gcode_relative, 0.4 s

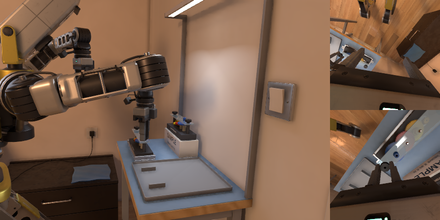R 442 -113 891, 0 0 -100, 81 58 0, 25. L 292 137 1063, 0 0 -100, 0 100 0, 110. Base. Camera -40 -886 1168, 59 79 -18, 80 -59 3

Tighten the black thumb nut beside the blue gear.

T1 G91 G1 X0.0 Y0.0 Z0.0 A0.0 B0.0 C-44.9 S0.5
